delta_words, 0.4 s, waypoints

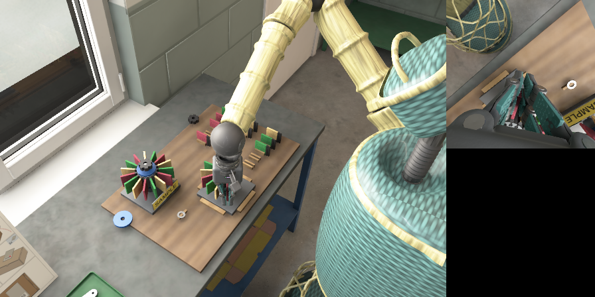R 14 941 700, 1 100 -1, -100 1 0, 6. Camera 1046, 0 73 69, 100 0 0

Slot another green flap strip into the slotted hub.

R down 2 open 15
